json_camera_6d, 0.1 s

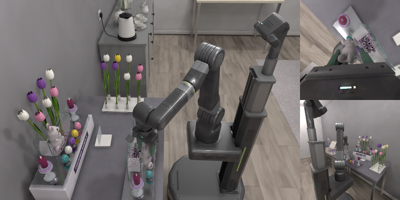R -18 224 1121, 2 77 64, -78 -39 49, 62. Base. Camera 1123, -1 -77 -64
{"arm": {"position": [-0.018, 0.224, 1.121], "rotation": [-0.625, 0.507, -0.593, -0.780, -0.387, 0.492], "gripper": 0.062}, "base": [0.000, 0.000, 0.000]}

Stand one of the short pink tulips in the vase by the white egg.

{"arm": {"position": [-0.018, 0.215, 1.114], "rotation": [-0.625, 0.506, -0.594, -0.780, -0.387, 0.492], "gripper": 0.062}, "base": [0.000, 0.000, 0.000]}
